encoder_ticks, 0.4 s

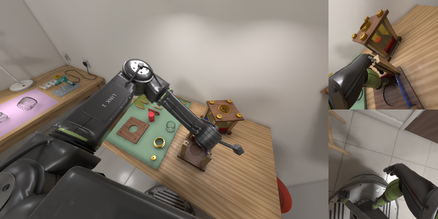R joints -35 14 -5 41 -92 8 -133, -63 -312 445, 37 52 -77, -37 -67 -64, 96, tips 15 -12 123, 21 106 124, 4 106 125, -13 107 122, -28 104 102. L joints 95 1 -116 108 48 -74 112, 402 -83 909, 0 0 -100, -99 16 0, 15, tips 15 -32 124, 24 -62 125, 6 -62 125, -10 -40 62, -21 -39 59. Torso joints 457. Base. Head 19 48. Camera 95 24 1424, 63 22 -74, 32 -95 0
1648,2207,1990,2517,1002,2140,529,96,15,-12,123,21,106,124,4,106,125,-13,107,122,-28,104,102,3129,2057,729,3277,2597,1205,3323,15,15,-32,124,24,-62,125,6,-62,125,-10,-40,62,-21,-39,59,457,0,0,2048,2262,2594

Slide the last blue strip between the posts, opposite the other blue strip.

1648,2207,1990,2517,1003,2140,529,96,15,-12,123,21,106,124,4,106,125,-13,107,122,-28,104,102,3146,2065,748,3288,2618,1197,3310,15,15,-32,124,23,-62,125,6,-62,125,-10,-40,66,-21,-39,59,457,0,0,2048,2262,2594
